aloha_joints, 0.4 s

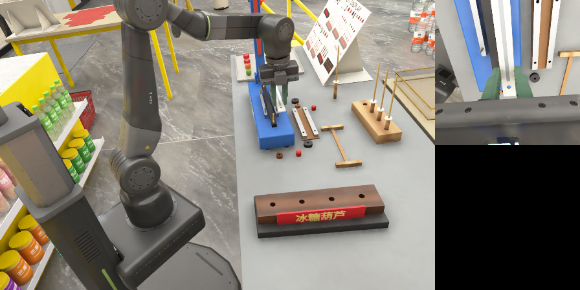R joints 13 27 79 0 74 -59, 514 -171 125, 0 0 -100, 72 -69 0, 21. Torso joints 328. Base. Camera -206 -726 664, 50 63 -60, 70 -70 -15
[0.224, 0.463, 1.384, -0.004, 1.296, -1.027, 0.19, 0.328, 0.000, 0.000, 0.000]

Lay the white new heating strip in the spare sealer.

[0.202, 0.424, 1.447, -0.003, 1.272, -1.005, 0.00, 0.328, 0.000, 0.000, 0.000]
